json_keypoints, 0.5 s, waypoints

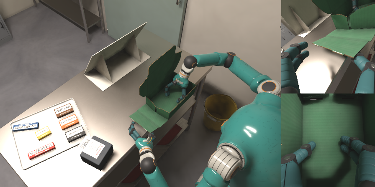R 497 0 24, 1 47 -88, 100 3 3, 57, tips 0 -38 146, 12 36 146, -12 36 147. L 482 288 51, 73 -62 -27, -67 -58 -47, 90, tips 0 54 145, 12 -53 147, -12 -53 147. Base. Camera 63 755 1158, 41 -45 -79, -74 -67 0
{"right": {"points": [495.1, -57.2, 129.5, 458.5, -1.5, 22.6, 535.0, 1.1, 25.2], "thumb": [0.0, -37.6, 146.0], "index": [11.5, 35.8, 146.4], "middle": [-11.5, 36.4, 146.6]}, "left": {"points": [394.1, 363.1, 83.5, 445.6, 256.7, 24.7, 518.8, 320.2, 76.9], "thumb": [0.0, 54.1, 145.0], "index": [11.5, -53.4, 146.8], "middle": [-11.5, -52.6, 147.0]}, "base": [0.0, 0.0, 0.000]}

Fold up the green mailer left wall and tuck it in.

{"right": {"points": [499.6, -57.5, 115.6, 455.4, -2.4, 10.0, 538.6, 0.3, 9.4], "thumb": [0.0, -37.0, 145.9], "index": [11.5, 35.7, 146.8], "middle": [-11.5, 47.8, 149.6]}, "left": {"points": [441.0, 359.8, 112.8, 472.8, 239.5, 74.2, 553.5, 299.2, 87.4], "thumb": [0.0, 49.3, 145.8], "index": [11.5, -49.9, 146.9], "middle": [-11.5, -49.1, 147.0]}, "base": [0.1, 0.1, 0.000]}
